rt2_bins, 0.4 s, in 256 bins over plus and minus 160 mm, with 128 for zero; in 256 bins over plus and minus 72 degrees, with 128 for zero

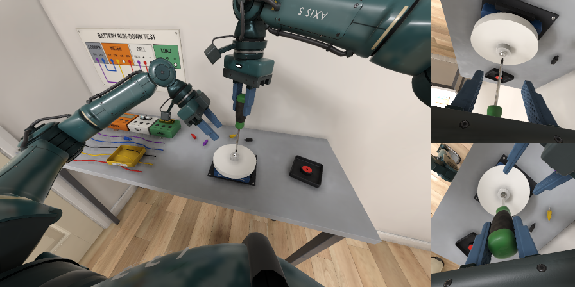R 477 41 1061, -1 -1 -100, 63 78 -1, 29. L 471 110 982, 6 -65 -76, 100 8 1, 56. Base. Camera 111 21 1242, 74 19 -65, 25 -97 0

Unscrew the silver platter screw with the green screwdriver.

0 126 127 128 128 127 37 255 128 128 128 128 128 128 126 128 128 128
